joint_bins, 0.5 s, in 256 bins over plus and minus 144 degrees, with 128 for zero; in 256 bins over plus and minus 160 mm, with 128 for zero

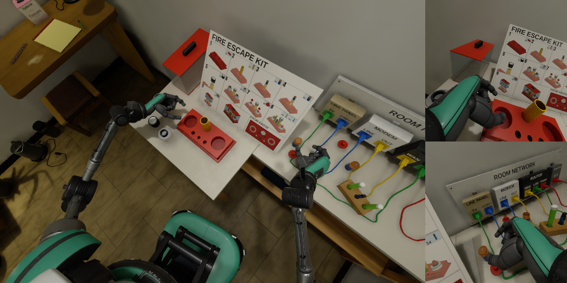R joints 45 41 -28 102 13 -66 106, 686 -264 76, 65 41 -64, 55 -84 1, 26, tips 15 18 124, 15 75 125, 6 44 75, -10 40 66, -21 39 59. L joints 40 46 -14 97 70 -56 46, 633 227 99, 19 -77 -62, -97 -23 -1, 28, tips 15 -17 124, 15 -77 126, 6 -44 74, -10 -40 66, -21 -39 59. Torso joints 194. Base. Camera 401 -132 754, 24 26 -94, 44 -89 -13

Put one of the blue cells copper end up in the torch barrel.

127 129 128 129 130 130 126 68 128 128 128 128 128 128 128 128 128 128 128 128 128 128 128 128 128 128 128 128 128 128 73 128 128 128 128 128 128 128 128 128 128 128 128 128 128 128 128 128 128 128
